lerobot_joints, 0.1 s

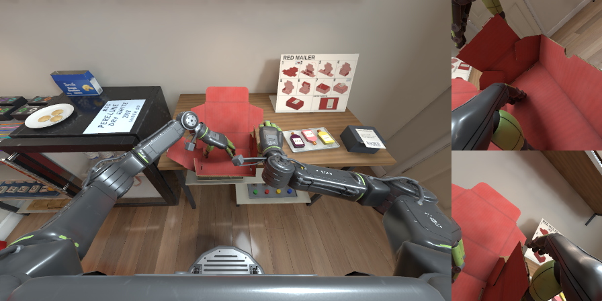R joints 53 42 -76 129 -11 -90 83, 499 -135 953, 58 -5 -82, 81 -9 58, 96, tips 16 -10 124, 21 106 124, 4 106 126, -12 107 122, -28 104 102. L joints 55 20 -56 72 83 -71 -54, 517 27 835, 2 -3 -100, 1 100 -3, 96, tips 14 12 122, 21 -106 124, 4 -106 125, -13 -107 122, -28 -104 102. Torso joints 412. Base. Head 0 50. Camera 96 -1 1377, 64 0 -77, 0 -100 0
{"right_j1.pos": 52.6, "right_j2.pos": 41.5, "right_j3.pos": -75.7, "right_j4.pos": 128.7, "right_j5.pos": -10.9, "right_j6.pos": -90.1, "right_j7.pos": 82.6, "right_grip.pos": 100, "right_thumb_x.pos": 15.7, "right_thumb_y.pos": -9.8, "right_thumb_z.pos": 123.6, "right_index_x.pos": 20.9, "right_index_y.pos": 105.8, "right_index_z.pos": 123.9, "right_middle_x.pos": 4.0, "right_middle_y.pos": 106.0, "right_middle_z.pos": 125.7, "right_ring_x.pos": -12.2, "right_ring_y.pos": 106.6, "right_ring_z.pos": 121.7, "right_little_x.pos": -27.7, "right_little_y.pos": 104.4, "right_little_z.pos": 101.9, "left_j1.pos": 55.1, "left_j2.pos": 20.3, "left_j3.pos": -56.3, "left_j4.pos": 72.1, "left_j5.pos": 83.2, "left_j6.pos": -71.4, "left_j7.pos": -54.5, "left_grip.pos": 100, "left_thumb_x.pos": 14.4, "left_thumb_y.pos": 12.2, "left_thumb_z.pos": 122.1, "left_index_x.pos": 21.1, "left_index_y.pos": -105.7, "left_index_z.pos": 124.2, "left_middle_x.pos": 3.8, "left_middle_y.pos": -105.7, "left_middle_z.pos": 125.4, "left_ring_x.pos": -12.7, "left_ring_y.pos": -107.1, "left_ring_z.pos": 121.7, "left_little_x.pos": -28.0, "left_little_y.pos": -104.0, "left_little_z.pos": 102.4, "t1.pos": 412.0, "forward.pos": 0.0, "left.pos": 0.0, "turn_left.pos": 0.0, "pan.pos": 0.1, "tilt.pos": 50.0}

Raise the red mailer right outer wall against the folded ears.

{"right_j1.pos": 54.1, "right_j2.pos": 34.7, "right_j3.pos": -75.8, "right_j4.pos": 123.9, "right_j5.pos": -8.4, "right_j6.pos": -92.4, "right_j7.pos": 81.1, "right_grip.pos": 100, "right_thumb_x.pos": 16.5, "right_thumb_y.pos": -8.6, "right_thumb_z.pos": 123.7, "right_index_x.pos": 20.9, "right_index_y.pos": 106.5, "right_index_z.pos": 123.9, "right_middle_x.pos": 4.8, "right_middle_y.pos": 105.5, "right_middle_z.pos": 125.7, "right_ring_x.pos": -12.2, "right_ring_y.pos": 107.4, "right_ring_z.pos": 121.1, "right_little_x.pos": -27.7, "right_little_y.pos": 104.4, "right_little_z.pos": 102.0, "left_j1.pos": 54.7, "left_j2.pos": 19.9, "left_j3.pos": -57.2, "left_j4.pos": 70.7, "left_j5.pos": 82.5, "left_j6.pos": -71.8, "left_j7.pos": -55.1, "left_grip.pos": 92, "left_thumb_x.pos": 15.1, "left_thumb_y.pos": 7.3, "left_thumb_z.pos": 123.0, "left_index_x.pos": 21.5, "left_index_y.pos": -105.0, "left_index_z.pos": 124.4, "left_middle_x.pos": 5.0, "left_middle_y.pos": -92.9, "left_middle_z.pos": 127.6, "left_ring_x.pos": -12.6, "left_ring_y.pos": -107.1, "left_ring_z.pos": 121.9, "left_little_x.pos": -28.4, "left_little_y.pos": -104.4, "left_little_z.pos": 101.9, "t1.pos": 411.8, "forward.pos": 0.0, "left.pos": 0.1, "turn_left.pos": 0.0, "pan.pos": 0.1, "tilt.pos": 50.0}
